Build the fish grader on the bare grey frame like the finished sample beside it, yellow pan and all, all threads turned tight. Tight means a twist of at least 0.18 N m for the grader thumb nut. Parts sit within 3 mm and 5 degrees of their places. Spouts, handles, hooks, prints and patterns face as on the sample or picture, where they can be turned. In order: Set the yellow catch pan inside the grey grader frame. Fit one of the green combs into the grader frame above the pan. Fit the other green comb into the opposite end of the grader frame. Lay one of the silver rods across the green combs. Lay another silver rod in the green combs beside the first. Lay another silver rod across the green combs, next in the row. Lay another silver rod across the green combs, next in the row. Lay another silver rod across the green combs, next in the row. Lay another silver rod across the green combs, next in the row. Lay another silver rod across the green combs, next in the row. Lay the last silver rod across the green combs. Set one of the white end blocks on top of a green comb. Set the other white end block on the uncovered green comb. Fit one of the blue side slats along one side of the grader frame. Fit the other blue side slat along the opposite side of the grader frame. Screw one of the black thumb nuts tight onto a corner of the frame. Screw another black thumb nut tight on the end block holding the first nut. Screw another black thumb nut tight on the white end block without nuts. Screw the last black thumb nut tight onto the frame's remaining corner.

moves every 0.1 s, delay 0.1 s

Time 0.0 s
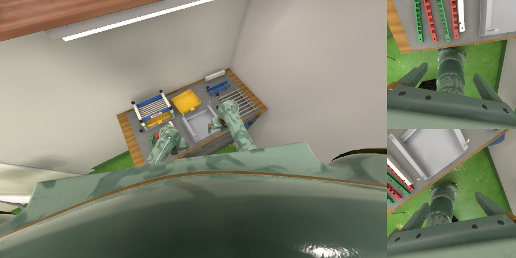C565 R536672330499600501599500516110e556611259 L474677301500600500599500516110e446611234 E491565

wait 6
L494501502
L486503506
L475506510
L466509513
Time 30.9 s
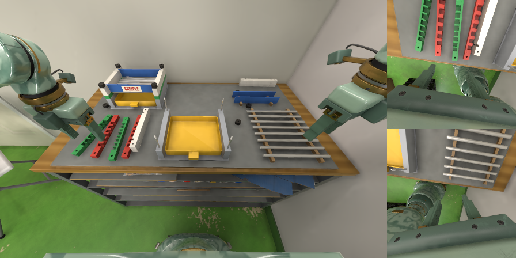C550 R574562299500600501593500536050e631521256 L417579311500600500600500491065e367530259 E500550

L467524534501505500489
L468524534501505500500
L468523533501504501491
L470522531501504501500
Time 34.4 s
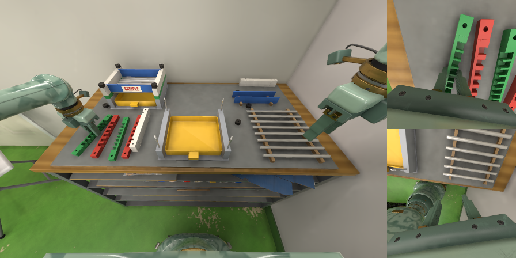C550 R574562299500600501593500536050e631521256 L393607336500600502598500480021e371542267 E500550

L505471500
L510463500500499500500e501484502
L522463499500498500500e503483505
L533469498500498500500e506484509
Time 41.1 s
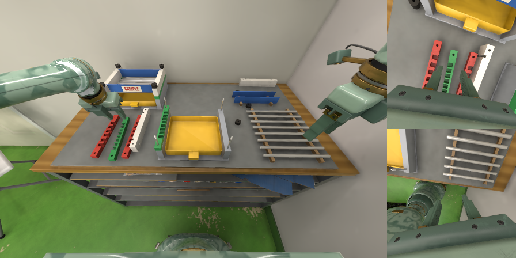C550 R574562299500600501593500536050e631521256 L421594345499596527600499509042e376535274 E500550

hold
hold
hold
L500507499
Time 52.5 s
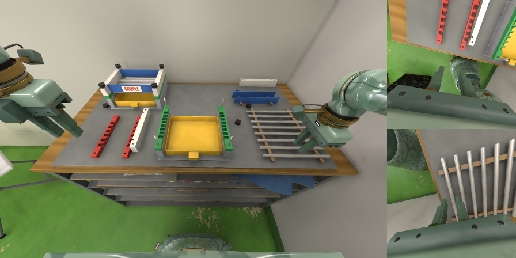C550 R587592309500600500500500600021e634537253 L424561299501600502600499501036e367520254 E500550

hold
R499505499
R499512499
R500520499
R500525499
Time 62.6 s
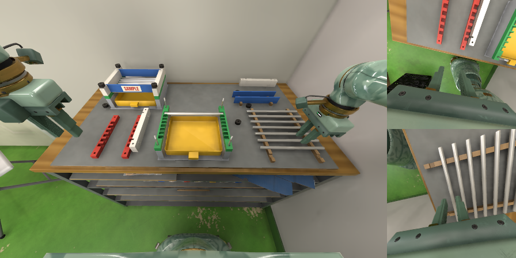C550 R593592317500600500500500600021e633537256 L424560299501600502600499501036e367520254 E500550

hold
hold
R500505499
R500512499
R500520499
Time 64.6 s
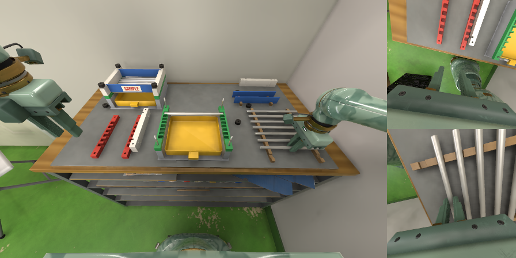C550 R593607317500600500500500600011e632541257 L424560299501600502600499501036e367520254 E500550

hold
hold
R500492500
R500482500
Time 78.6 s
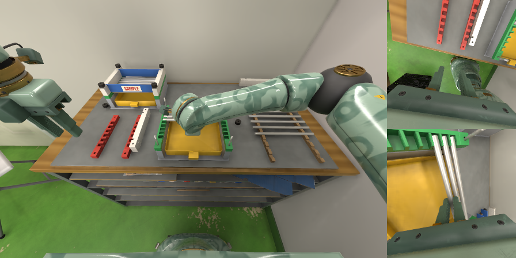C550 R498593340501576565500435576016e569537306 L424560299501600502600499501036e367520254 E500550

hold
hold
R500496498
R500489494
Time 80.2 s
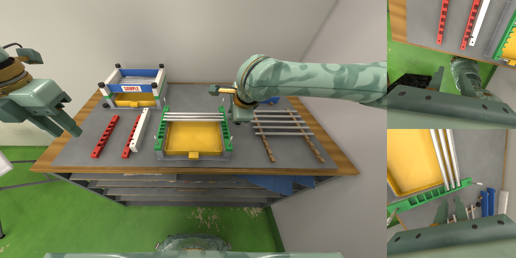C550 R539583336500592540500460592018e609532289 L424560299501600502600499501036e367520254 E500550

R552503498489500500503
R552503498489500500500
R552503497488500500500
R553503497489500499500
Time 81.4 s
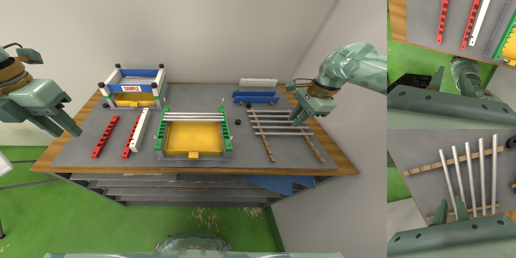C550 R593591334500600500500500600021e626537269 L424560299501600502600499501036e367520254 E500550

hold
hold
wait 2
R500505500
R500512500
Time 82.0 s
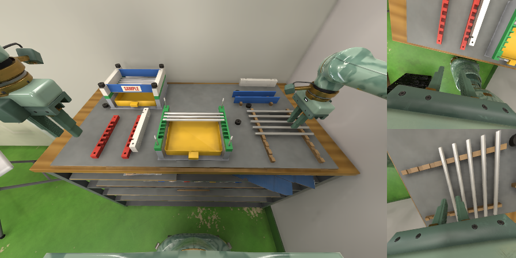C550 R593592334500600501500499600021e626537269 L424560299501600502600499501036e367520254 E500550

R500520500
R500524500
R500524499
R500520499
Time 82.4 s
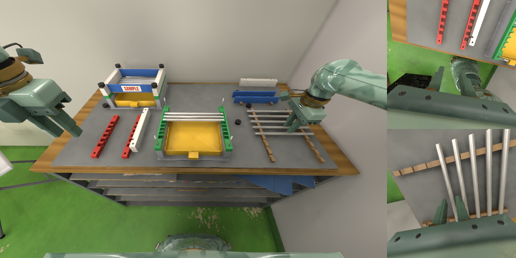C550 R593601334500600500500500600021e626541270 L424560299501600502600499501036e367520254 E500550

R500514499
R500509500
R500505500
hold
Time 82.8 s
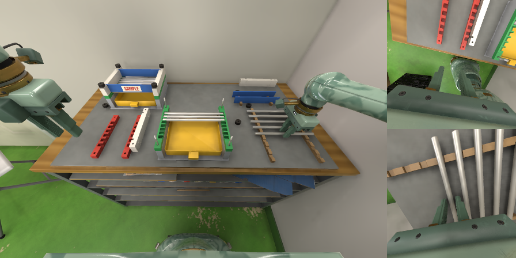C550 R593607334500600500500500600021e626543270 L424560299501600502600499501036e367520254 E500550

hold
R500499499500500500487
hold
hold
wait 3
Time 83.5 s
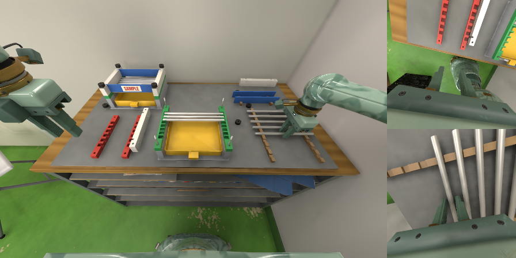C550 R593607334499600500500500600018e626543270 L424560299501600502600499501036e367520254 E500550

hold
hold
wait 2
R500490500
R500480500e501489499
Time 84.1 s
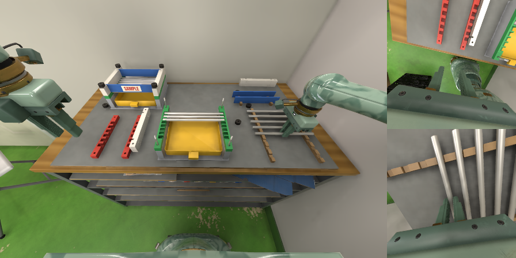C550 R593606334500600500500500600011e626542270 L424560299501600502600499501036e367520254 E500550

R499468499
R497459499
R492456499502500500500
R484457500503500500500
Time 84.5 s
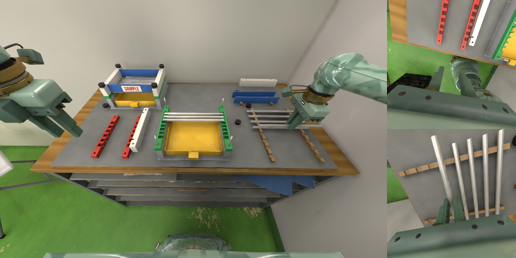C550 R591590334499600502500498600011e626536269 L424561299501600502600499501036e367520254 E500550

R471464500506500500500
R459474501508500500500
R451486501510500500500
R447494502511500500500
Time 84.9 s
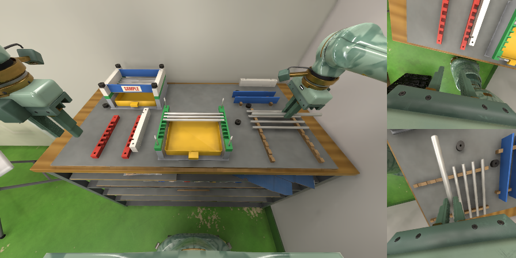C550 R575578335500599514500486599011e623531273 L424561299501600502600499501036e367520254 E500550

R445499501512500500500
R444500501512500500500
R444501501512500500500e476495526
R444501501511500500500e471493528
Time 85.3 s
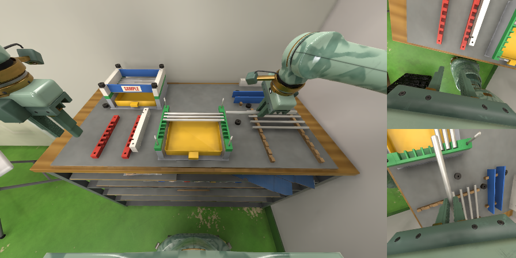C550 R551579335501595531500469595011e614530284 L424560299501600502600499501036e367520254 E500550

R445500501511499501500e466494528
R444499501512499501500
R445499500512500500500
R445500500512500500500
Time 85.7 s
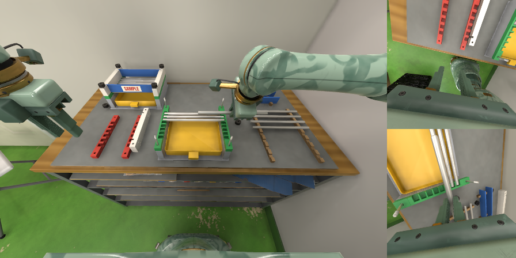C550 R527579335501588547500453588011e597527296 L424560299501600502600499501036e367520254 E500550

R445499501512500500500
R446500501512500500500
R454502500510499500500
R464505500508499501500
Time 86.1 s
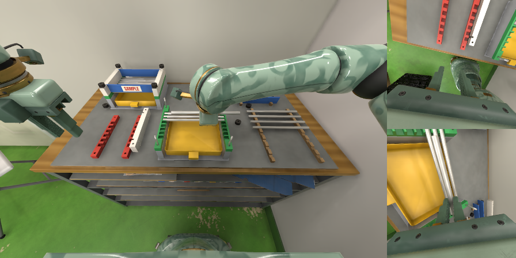C550 R504579336501579561500439579011e576525304 L424561299501600502600499501036e367520254 E500550

R479510500505500501500
R492513500502500500500
R498508500
hold
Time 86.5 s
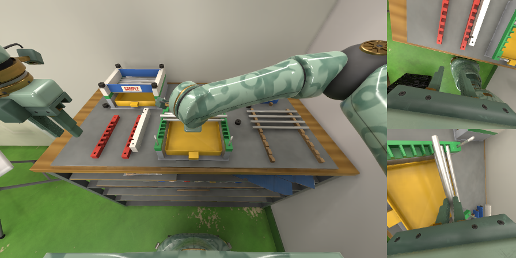C550 R498584336501576564500436576011e569528306 L424561299501600502600499501036e367520254 E500550

R501500499
hold
hold
hold
R500505499
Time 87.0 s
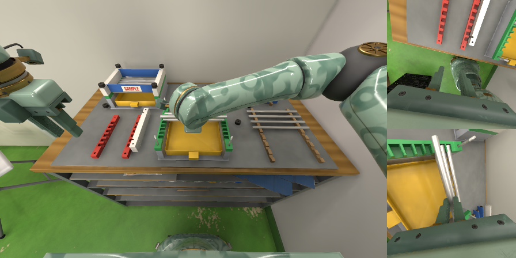C550 R499584336500577564500436577011e569528306 L424561299501600502600499501036e367520254 E500550

R500511499
R500514500
R500512500
R500510499
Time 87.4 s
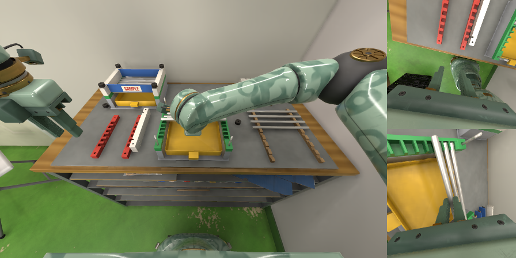C550 R499589336500577564500436577011e569532306 L424561299501600502600499501036e367520254 E500550

R501508499
R501507500
R500506500
hold
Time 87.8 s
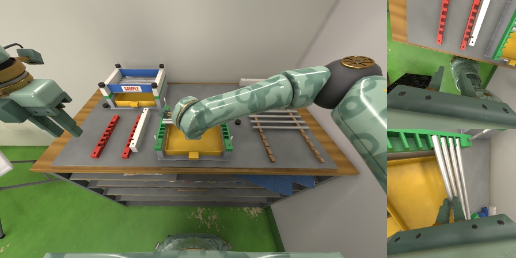C550 R499592336501577564500436577011e568534306 L424561299501600502600499501036e367520254 E500550

R500500499
hold
hold
R500500500500500500507
hold
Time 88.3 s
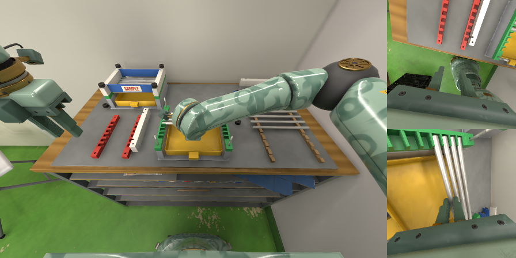C550 R499593336500577564500436577012e569534306 L424561299501600502600499501036e367520254 E500550

hold
hold
R500498499
R500492495
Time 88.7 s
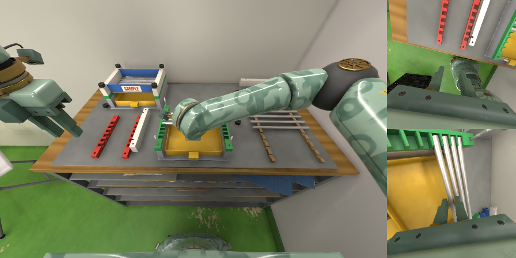C550 R499593336500577564500436577018e568534306 L424561299501600502600499501036e367520254 E500550

R501485492
R502476494
R506471498499500500500
R517479500496500500500
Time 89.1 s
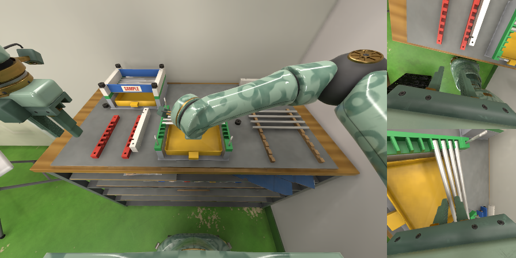C550 R499585334500577564500436577018e570527305 L424561299501600502600499501036e367520254 E500550

R529490502494500500500
R541498504491500500500
R549503505489500500500
R552504505489500500500e551512481
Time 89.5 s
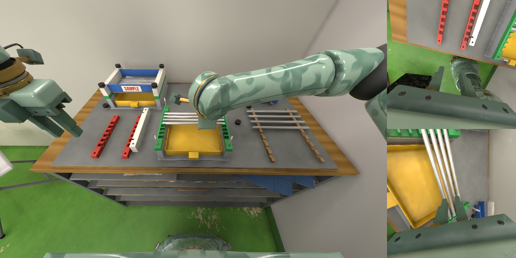C550 R513582335500583556500444583018e588527301 L424561299501600502600499501036e367520254 E500550

R552504504489500500500
R552504504489501500500
R552504505489501500500
R552504504489500500500
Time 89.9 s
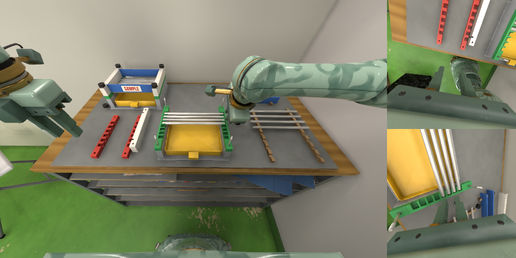C550 R536583337500591541500459591018e607531291 L424560299501600502600499501036e367520254 E500550

R552503504489500499503
R552503504489500499500
R552503505489500500500
R552503505489500500500
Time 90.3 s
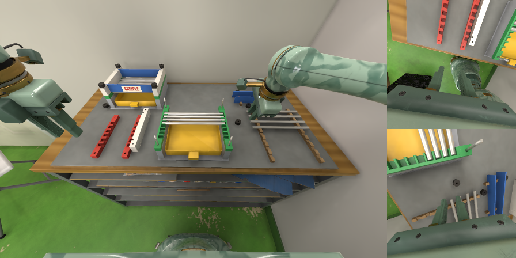C550 R559585339500597525500475597021e618533281 L424560299501600502600499501036e367520254 E500550

R552503504490500499500
R551503504490500499500
R550503504490500500500
R542505503491500500500
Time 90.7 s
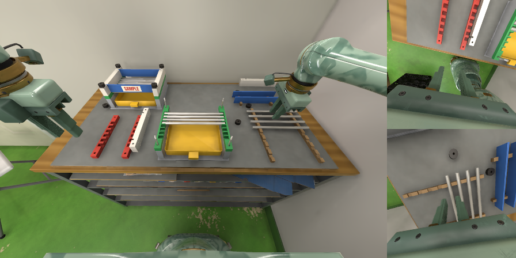C550 R581586342499600509500491600021e622535276 L424560299501600502600499501036e367520254 E500550

R532507502493501499500
R518511501496501499500
R507513501
R502508500
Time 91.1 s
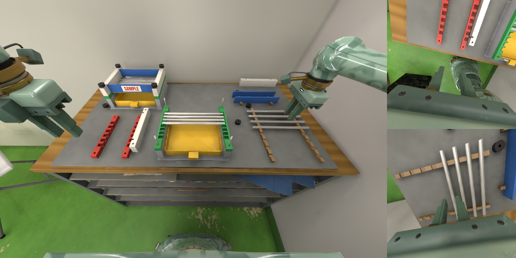C550 R593591343499600500500500600021e622536276 L424560299501600502600499501036e367520254 E500550

hold
hold
R500500500
R500500500
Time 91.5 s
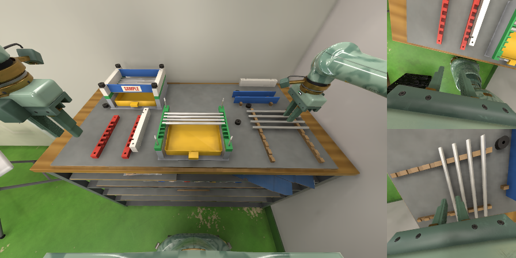C550 R593592343500600501500499600021e622537276 L424560299501600502600499501036e367520254 E500550

hold
hold
R500505500
R500512500
R500520499
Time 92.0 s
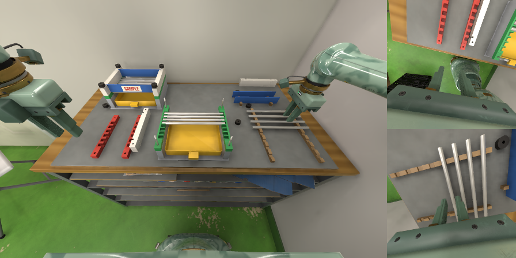C550 R593594343500600501501499600021e622538276 L424560299501600502600499501036e367520254 E500550

R500525499500499500500
R501524500
R500520500
R500515499
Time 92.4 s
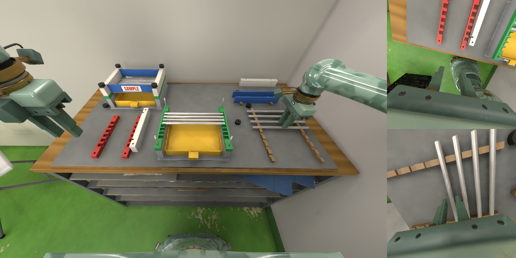C550 R593604343500600500500500600021e621542276 L424560299501600502600499501036e367520254 E500550

R500510499
R500505500
hold
hold
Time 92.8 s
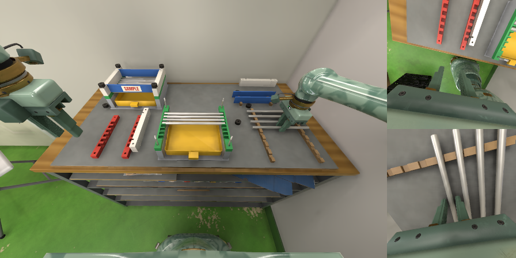C550 R593608343500600500500500600021e621544277 L424560299501600502600499501036e367520254 E500550

R500499499500500500487
hold
hold
hold
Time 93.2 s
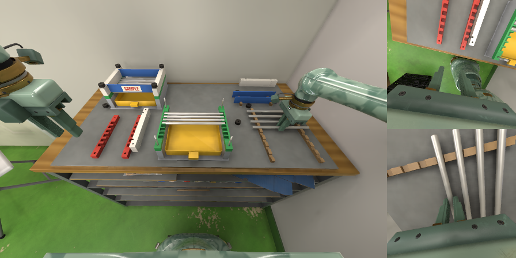C550 R593608343500600500500500600011e621544276 L424560299501600502600499501036e367520254 E500550

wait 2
R500490500
R500479500
R499467499e502483498
R498459499
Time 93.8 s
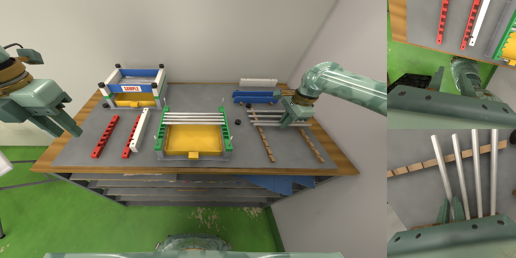C550 R593600343500600501500499600011e622540276 L424561299501600502600499501036e367520254 E500550

R492455499501500500500
R483457498503501500500
R470465496506501500500
R459474495509500500500
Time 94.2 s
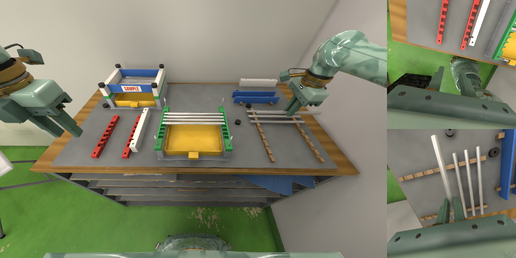C550 R586582342500600506501494600011e621532276 L424561299501600502600499501036e367520254 E500550

R451485494510499500500
R446494494511500501500
R445499493511500501500
R444501493512499500500
